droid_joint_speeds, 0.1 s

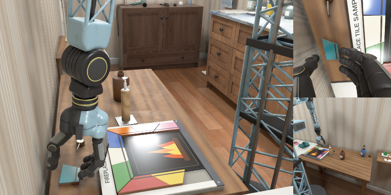R joints -5 70 -2 100 -15 5 -132, 685 25 49, 8 -5 -100, -88 47 -10, 59, tips 0 -81 176, 30 2 172, 0 2 172, -30 2 172. Torso joints 784. Camera 825 638 514, -43 -81 -41, -89 46 1

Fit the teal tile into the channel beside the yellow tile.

[0.06, 0.05, 0.03, -0.04, -0.15, -0.01, -0.15, 0.61, 0.000, 0.000, 0.000, 0.000, 0.000, 0.000, 0.000, 0.000, 0.000, 0.000, 0.000, 0.000, 0.001]
